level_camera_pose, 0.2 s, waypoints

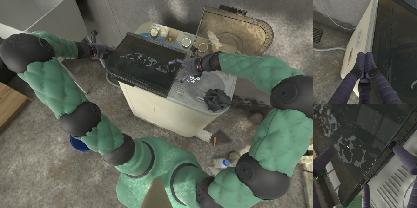R 104 626 494, -68 66 31, 66 37 65, 102. L -272 644 652, 44 64 62, 75 -65 14, 2. Camera 1459, 0 91 42, 100 0 0
R526657374432566531566537565102 L432661413544564562575435514002

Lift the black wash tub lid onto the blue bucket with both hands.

R509655364431565531565538566102 L421661402547566559575435514000
